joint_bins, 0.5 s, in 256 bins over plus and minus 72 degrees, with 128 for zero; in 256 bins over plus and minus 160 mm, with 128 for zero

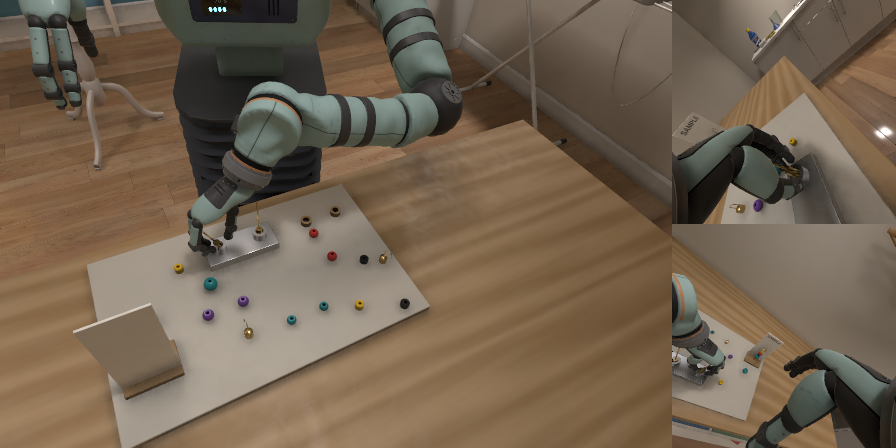R joints 106 78 -64 129 -130 105 -136, 435 -170 1135, 0 0 -100, 100 0 0, 81, tips 13 -10 103, 18 89 104, 3 90 105. L joints 66 27 -52 98 76 -82 42, 494 -51 901, 0 0 -100, -57 82 0, 19, tips 13 -24 105, 20 -55 105, 5 -55 105. Torso joints 230. Camera 895 31 1401, -63 14 -76, 13 99 8

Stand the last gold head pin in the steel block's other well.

128 128 128 128 128 128 128 255 128 128 128 128 128 128 128 128 128 128 128 128 128 128 128 128 26 128 123 128 128 133 128 128 132 128 128
